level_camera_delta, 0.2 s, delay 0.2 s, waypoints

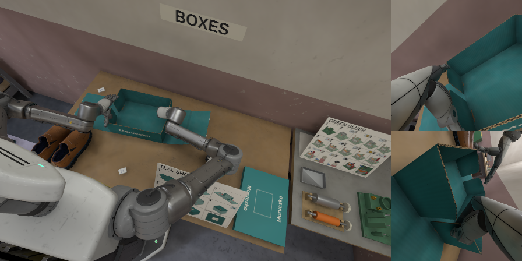R -93 975 601, 19 81 55, -98 10 19, 0, tips 17 42 134, 18 55 135, 7 48 68, -11 47 60. L -410 941 568, -1 100 4, -7 3 -100, 104, tips 6 39 115, 29 -155 104, 5 -166 110, -19 -156 105. Base. Camera 1062, 8 89 45, 100 -9 0

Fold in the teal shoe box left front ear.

R500506500499500500500t503530486i506471484m500499500r500499500 L501507500492500502500t500500500i500500500m500501500r500501501 B500500500
